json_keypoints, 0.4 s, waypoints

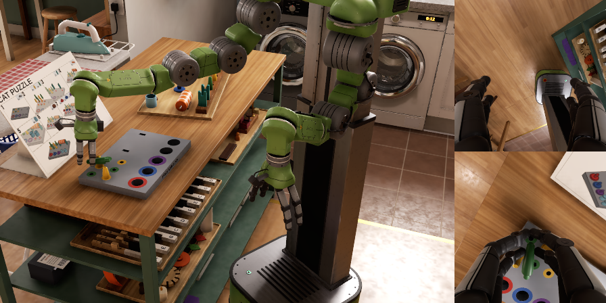R 707 -269 86, 12 -5 -99, -36 -93 0, 0, tips 18 -7 146, 18 6 147, -18 14 146, -18 -16 146. L 424 310 127, 0 0 -100, 0 -100 0, 126, tips 18 74 147, 18 -74 147, -18 -74 147, -18 74 147. Base. Camera 1209 1157 1016, -51 -68 -53, -81 59 1
{"right": {"points": [693.3, -263.5, 204.6, 711.0, -259.7, 85.5, 703.8, -278.3, 85.5], "thumb": [18.4, -6.7, 146.0], "index": [18.4, 5.9, 146.9], "middle": [-18.4, 13.6, 146.3], "ring": [-18.4, -15.8, 146.4]}, "left": {"points": [424.2, 309.8, 247.0, 423.9, 236.8, 126.9, 424.0, 382.9, 127.0], "thumb": [18.4, 74.0, 146.6], "index": [18.4, -74.1, 146.5], "middle": [-18.4, -74.1, 146.5], "ring": [-18.4, 74.1, 146.5]}, "base": [0.0, 0.0, 0.000]}

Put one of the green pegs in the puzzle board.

{"right": {"points": [694.1, -263.5, 221.0, 711.4, -259.6, 101.9, 704.2, -278.3, 101.9], "thumb": [18.4, -4.2, 144.6], "index": [18.4, 1.5, 144.9], "middle": [-18.4, 9.3, 145.0], "ring": [-18.4, -11.1, 144.6]}, "left": {"points": [424.2, 309.8, 246.9, 423.9, 236.8, 126.9, 424.0, 382.9, 127.0]}, "base": [-0.1, 0.0, 0.000]}
